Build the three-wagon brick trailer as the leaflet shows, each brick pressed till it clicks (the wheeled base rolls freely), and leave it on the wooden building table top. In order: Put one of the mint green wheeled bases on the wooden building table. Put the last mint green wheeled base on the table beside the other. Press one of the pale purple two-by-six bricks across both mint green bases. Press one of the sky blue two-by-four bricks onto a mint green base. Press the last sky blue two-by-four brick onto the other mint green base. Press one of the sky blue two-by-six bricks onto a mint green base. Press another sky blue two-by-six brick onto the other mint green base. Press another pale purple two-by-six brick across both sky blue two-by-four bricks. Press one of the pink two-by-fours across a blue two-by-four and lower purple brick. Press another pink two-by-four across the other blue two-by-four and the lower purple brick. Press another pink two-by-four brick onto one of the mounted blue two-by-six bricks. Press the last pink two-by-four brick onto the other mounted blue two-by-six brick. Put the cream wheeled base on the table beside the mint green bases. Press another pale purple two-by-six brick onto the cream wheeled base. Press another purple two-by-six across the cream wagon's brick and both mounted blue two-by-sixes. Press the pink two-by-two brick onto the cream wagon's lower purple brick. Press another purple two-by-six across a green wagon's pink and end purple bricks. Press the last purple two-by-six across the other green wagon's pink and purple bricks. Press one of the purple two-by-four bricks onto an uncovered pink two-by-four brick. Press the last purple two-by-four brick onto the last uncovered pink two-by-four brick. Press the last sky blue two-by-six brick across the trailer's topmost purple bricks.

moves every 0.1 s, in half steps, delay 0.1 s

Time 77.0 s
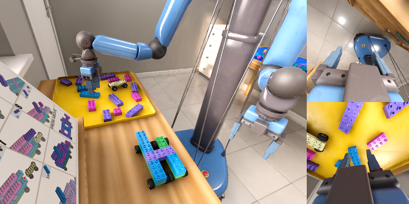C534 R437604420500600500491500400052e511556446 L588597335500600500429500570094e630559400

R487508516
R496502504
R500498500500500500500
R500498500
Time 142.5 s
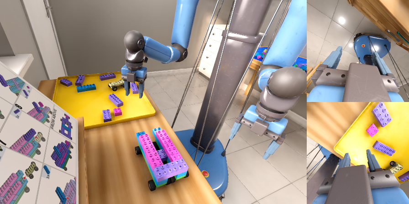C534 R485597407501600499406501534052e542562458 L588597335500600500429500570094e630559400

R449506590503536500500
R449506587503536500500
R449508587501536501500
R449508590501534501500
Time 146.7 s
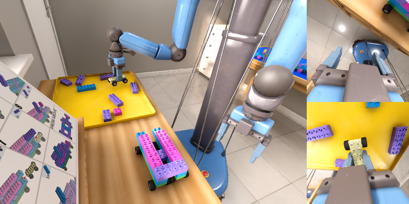C534 R463602447500600500435500576030e540562457 L570596329493599492435502576094e626561390

R540488419500464500500 L409494470497518506500
R544492409499462499500 L409494470499518504460
R546496408499462499500 L408496471499518501460
R548500407499462499500 L409498473501518499460
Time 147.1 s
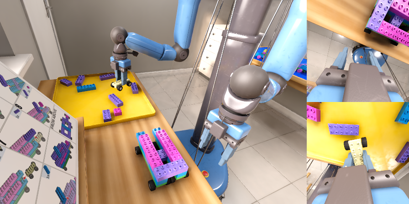C534 R472600428500600501416499554030e543561458 L550595322490599491446502584047e613561377

R547500406499462499500 L412498476503518497465
R547502406499462499500 L416498474503518494500
R546502408499462499500 L429502478504514493500
R546504408499462499500 L443504484507512493500
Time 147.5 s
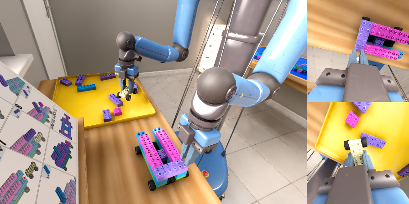C534 R483600405500600501403500524030e541562457 L530595317495600496458502591012e597558366

R547504406499462499500 L456506488508508491500
R547506406497462500500 L469510492507506490500
R546506408497462500500 L484514496
R546508410499462499500 L496514499
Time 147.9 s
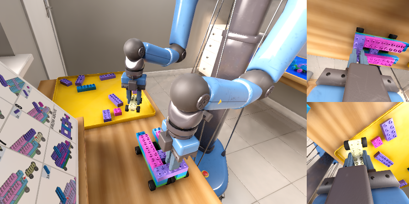C534 R494602385500600500400500495030e537561451 L524598315500600500462500592012e588554360

R539508420499462499500 L503512500
R532510433499462499500 L504510501
R525512449500464500500 L501508501
R517512463500466500500
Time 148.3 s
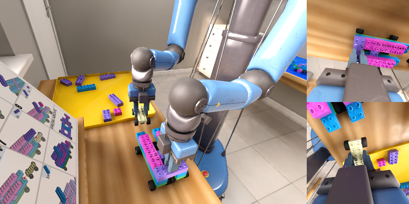C534 R500604371500600501406500467030e534560442 L524599315500600500462500592012e588554360

R508508480499478499500
hold
R501500499
hold
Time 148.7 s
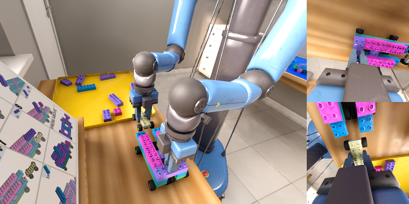C534 R501605370500600500408500461030e534560441 L524599315500600500462500592012e588554360

hold
hold
hold
hold
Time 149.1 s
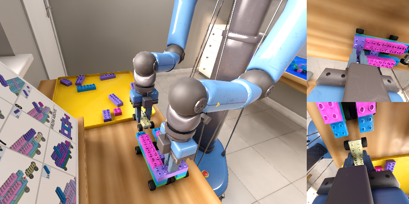C534 R501605370500600500408500461030e534560441 L524599315500600500462500592012e588554360

hold
R500520494
R503536489
R503528491
R500514497
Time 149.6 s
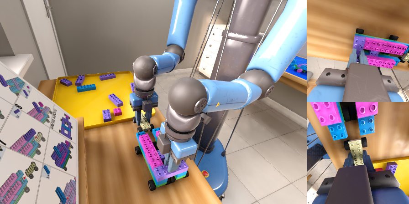C534 R502610368500600500408500461030e534560441 L524599315500600500462500592012e588554360

R500512500501500501500
R503516500
R504512493
R506504489
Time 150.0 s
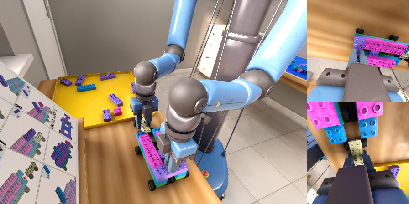C534 R502612368500600500408500461030e534560440 L524599315500600500462500592012e588554360

R507504482
R508504477
R510504476500500500500
R510504476
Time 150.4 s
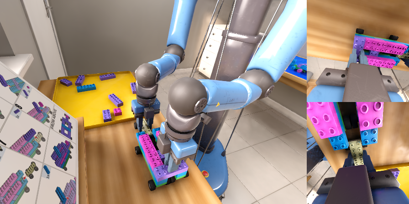C534 R504612363500600500408500461030e533559437 L524599315500600500462500592012e588554360

R507502479
R505500483
hold
hold
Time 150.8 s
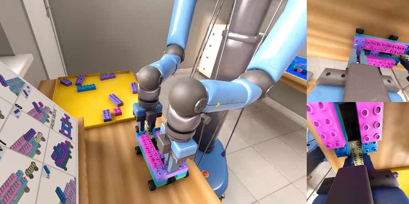C534 R505612360500600500408500461030e533558434 L524599315500600500462500592012e588554360

hold
hold
hold
hold
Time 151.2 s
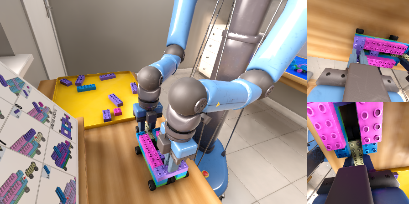C534 R505612360500600500408500461030e533558434 L524599315500600500462500592012e588554360

hold
R500500497500500500510
hold
hold
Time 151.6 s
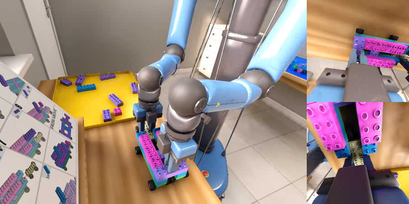C534 R505612360500600500408500461030e533558434 L524599315500600500462500592012e588554360

R500500500
hold
hold
R500490500
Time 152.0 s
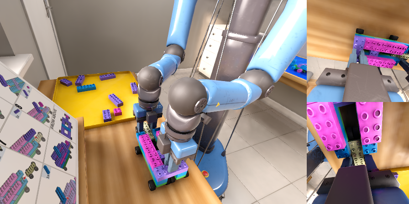C534 R505612360500600500408500461040e533558434 L524599315500600500462500592012e588554360

R500472500
R499460499
R499458499
R494452506497500500512
